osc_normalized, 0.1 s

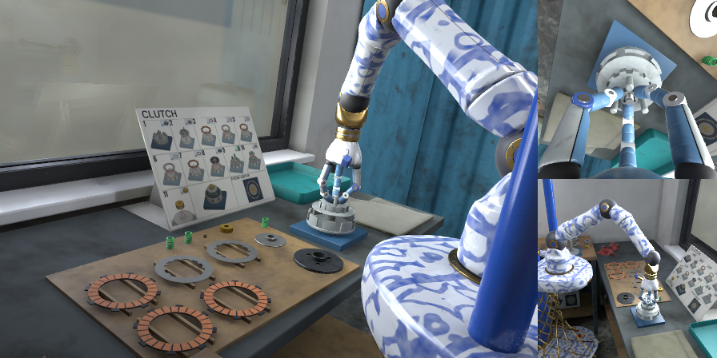R 593 -27 106, 1 -1 -100, 83 56 0, 20, tips 0 -15 146, 17 10 146, -16 10 146. Base. Camera -345 534 426, 90 -36 -27, -33 -93 13

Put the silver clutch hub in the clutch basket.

[0.006, 0.001, -0.013, 0.000, 0.000, 0.000, 0.93, 0.000, 0.000, 0.000, 0.000, 0.000, 0.000, 0.000, 0.000, 0.000, 0.000, 0.000, 0.000]
